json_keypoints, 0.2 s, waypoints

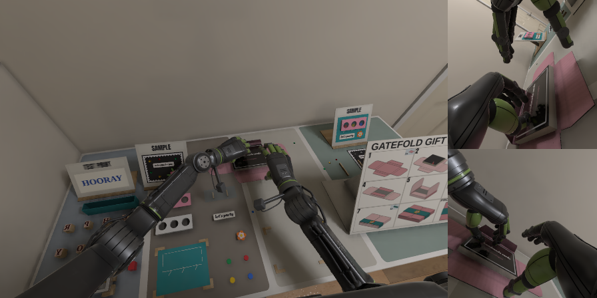R 484 -205 873, 67 4 -74, 74 4 67, 96, tips 15 -9 124, 21 102 125, 4 103 125, -13 102 122, -28 102 104. L 563 -136 833, 49 -35 -80, -18 86 -49, 16, tips 13 -33 122, 21 -64 125, 4 -65 125, -12 -65 121, -27 -67 109. Base. Head -7 49. Camera 93 -9 1424, 65 -8 -76, -12 -99 0
{"right": {"points": [403.6, -209.7, 961.3, 441.4, -207.5, 833.5, 527.0, -202.4, 911.6], "thumb": [14.6, -9.0, 124.0], "index": [21.4, 102.3, 125.4], "middle": [3.6, 102.7, 125.5], "ring": [-12.8, 102.3, 121.5], "little": [-28.2, 101.8, 103.6]}, "left": {"points": [503.6, -94.3, 928.5, 559.8, -120.7, 824.2, 566.2, -151.7, 841.8], "thumb": [12.9, -33.4, 121.9], "index": [21.1, -64.5, 125.4], "middle": [4.3, -64.7, 125.1], "ring": [-12.3, -64.8, 121.5], "little": [-27.5, -67.1, 109.0]}, "base": [0.0, 0.0, 0.000], "head": [-0.122, 0.859]}

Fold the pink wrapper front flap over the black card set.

{"right": {"points": [408.6, -209.3, 949.1, 446.5, -206.4, 821.3, 532.1, -201.7, 899.4], "thumb": [14.7, -8.6, 124.2], "index": [21.3, 101.6, 125.5], "middle": [3.6, 102.4, 125.6], "ring": [-12.7, 102.0, 121.5], "little": [-28.1, 101.1, 104.2]}, "left": {"points": [501.8, -92.6, 907.8, 552.0, -104.6, 794.4, 564.5, -162.7, 826.0], "thumb": [27.9, -2.4, 124.9], "index": [21.0, -64.2, 125.7], "middle": [4.3, -64.6, 125.1], "ring": [-12.3, -64.5, 121.5], "little": [-27.3, -67.1, 109.0]}, "base": [-0.1, 0.0, 0.000]}
